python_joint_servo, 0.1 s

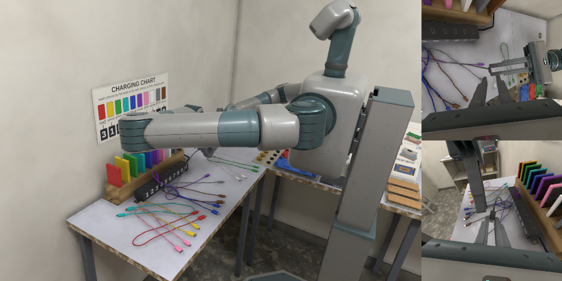R joints 65 52 -89 111 -68 35 -38, 520 -68 133, -1 83 -56, 95 -16 -25, 15. L joints 83 32 -98 119 -99 48 -93, 500 -36 165, 0 -56 -83, 0 -83 56, 26. Torso joints 765. Base. Camera -51 961 733, 44 -80 -41, -86 -50 6
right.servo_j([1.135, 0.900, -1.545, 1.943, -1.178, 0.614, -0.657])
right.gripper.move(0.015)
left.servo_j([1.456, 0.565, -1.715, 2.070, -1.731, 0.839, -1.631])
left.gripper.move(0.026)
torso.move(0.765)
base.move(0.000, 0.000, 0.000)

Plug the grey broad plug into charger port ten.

right.gripper.move(0.000)
left.servo_j([1.453, 0.561, -1.715, 2.055, -1.724, 0.837, -1.644])
